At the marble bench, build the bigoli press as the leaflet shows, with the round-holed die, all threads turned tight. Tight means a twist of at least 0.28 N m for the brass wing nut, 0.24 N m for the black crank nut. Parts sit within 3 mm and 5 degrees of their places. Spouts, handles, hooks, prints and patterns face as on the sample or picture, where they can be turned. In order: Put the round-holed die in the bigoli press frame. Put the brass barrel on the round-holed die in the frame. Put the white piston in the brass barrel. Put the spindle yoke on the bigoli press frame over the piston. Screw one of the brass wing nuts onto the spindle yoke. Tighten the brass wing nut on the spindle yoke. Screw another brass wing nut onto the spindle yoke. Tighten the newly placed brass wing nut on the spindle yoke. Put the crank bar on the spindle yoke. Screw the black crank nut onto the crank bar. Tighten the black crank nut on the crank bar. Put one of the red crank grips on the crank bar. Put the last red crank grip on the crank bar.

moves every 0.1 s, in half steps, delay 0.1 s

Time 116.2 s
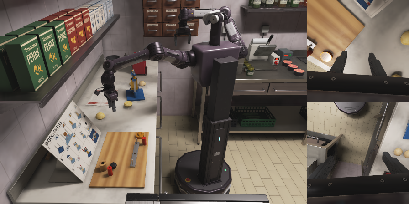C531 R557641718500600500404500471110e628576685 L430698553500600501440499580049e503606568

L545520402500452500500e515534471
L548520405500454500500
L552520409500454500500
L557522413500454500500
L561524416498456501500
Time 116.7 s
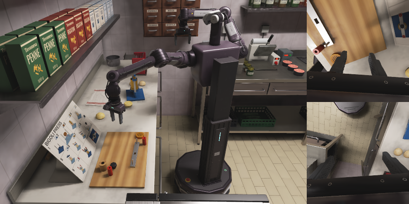C531 R557641718500600500404500471110e628576685 L442704527500600501411499545049e508614560

L566528418498462501500
L567532422500468500500
L567538428500476500500
L565546438500482500500e515550482
L552554455500488500500e510550486
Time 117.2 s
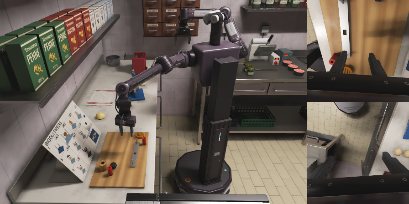C531 R557641718500600500404500471110e628576685 L459713505499600501401499513049e515622553

L536558472500494500500
L520550486497498499500
L509538497
L503520501
hold
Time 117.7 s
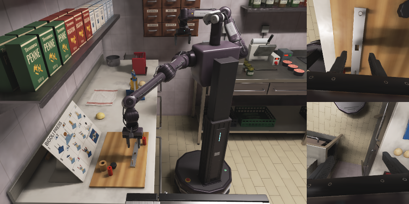C531 R557641718500600500404500471110e628576684 L467727497500600500400500507049e517632551

hold
hold
L507514502
L507532502
L505546502
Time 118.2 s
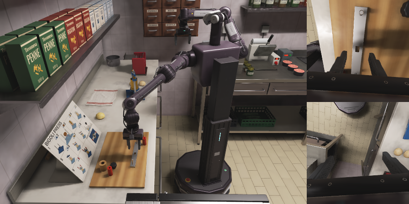C531 R557641718500600500404500471110e628576685 L468730498500600500400500507049e517634551

L503552501500498500500
L503544501
L503530501
L504514500
hold
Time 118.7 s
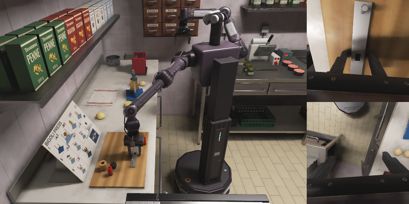C531 R557641718500600500404500471110e628576685 L468742498500600500400500506049e514642552

hold
L503498501500500500460
L503500501500500500460
L503500501500500500460
hold
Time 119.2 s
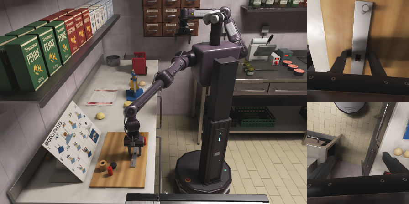C531 R557641718500600500404500471110e628576685 L468742498500600500400500506049e514643552

hold
L503498501501500502462
hold
L503498501500500500500
hold
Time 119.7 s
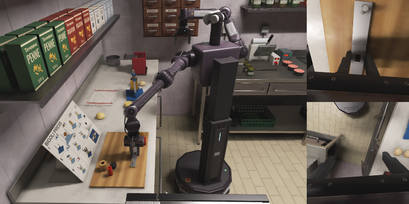C531 R557641718500600500404500471110e628576685 L468742498500600500400500506029e514643552

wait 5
L503498503
hold
hold
hold
L501480502
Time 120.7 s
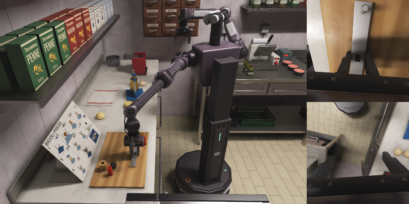C531 R557641718500600500404500471110e628576685 L468742498500600500400500506029e514642552

L500462504
L491444510
L477432524
L458432543
L445440559
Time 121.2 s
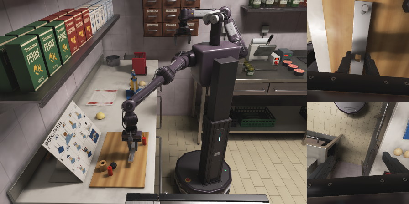C531 R557641718500600500404500471110e628576685 L464732501500600500400500506029e516635551

L437450572
L437458579500498500500
L441462582500496500500
L445462582
L451464586503496501500
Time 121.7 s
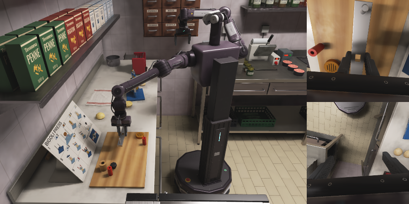C531 R557641718500600500404500471110e628576685 L447720520500600499400500504029e511626555

L453464588e472480523
L457464591501496502500e468480524
L460466594500496500500e470476528
L464466594e469474531
L469466595500498500500e470472534
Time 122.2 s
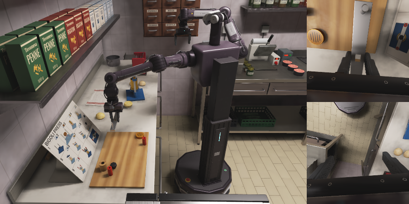C531 R557641718500600500404500471110e628576685 L433711545500600500400500500029e505620560

L474464597503496501500e472472534
L478462597503496501500e473472536
L482460596500496500500e473476536
L485462599e472476540
L490462600503498501500e477472541
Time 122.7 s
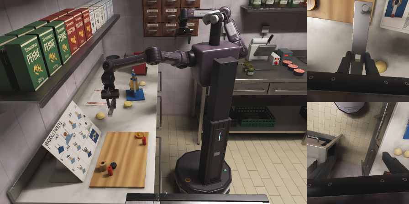C531 R557641718500600500404500471110e628576685 L425702572500600500400500497029e499612568

L494462598503496501500e479472542
L498458599500496500500e479472546
L502458599500496500500e479470548
L506458598e482474545
L511458598503498501500e485476546
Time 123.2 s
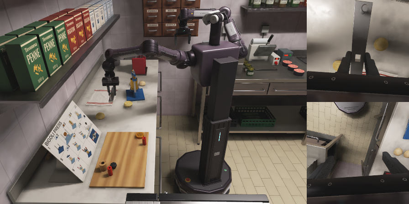C531 R557641718500600500404500471110e628576685 L423692600500600500400500493029e494603579

L514458597501496502500e487478545
L516456596500496500500e489476551
L521456597502496499500e490474553
L524458595e494472553
L529458596501498502500e497472555
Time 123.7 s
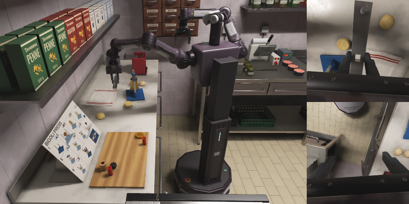C531 R557641718500600500404500471110e628576684 L426682627500600500401500490029e492596591

L533460595500496500500e496480553
L537460595502496499500e495488549
L540460592e495490549
L544462590500498500500e497488550
L548466591500496500500e499488554
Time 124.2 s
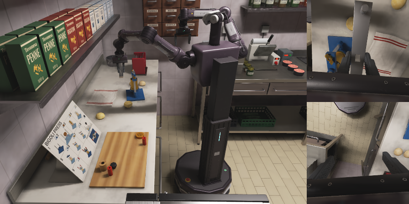C531 R557641718500600500404500471110e628576684 L434672654500600500401500487029e492590604

L553474591e500490553
L556480588e502492552
L554492578503500501500e500496545
L549508563e497502537
L537524542
